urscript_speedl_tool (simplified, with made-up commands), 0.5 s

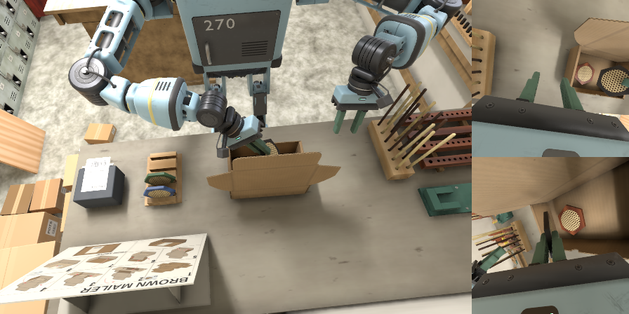R 59 692 381, 66 73 -19, -74 67 3, 8. L 285 644 423, -7 93 -36, -99 -10 -6, 40. Base. Camera 840, -3 89 46, 100 4 0

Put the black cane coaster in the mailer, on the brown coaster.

right: speedl(in_tool([-0.022, 0.058, 0.139, 0.07, -0.06, -0.11]), a=5)
right: rq_move(143)
left: speedl(in_tool([0.000, 0.000, 0.000, 0.00, 0.00, 0.00]), a=5)
left: rq_move(162)
set_base([0.000, 0.000, 0.000])
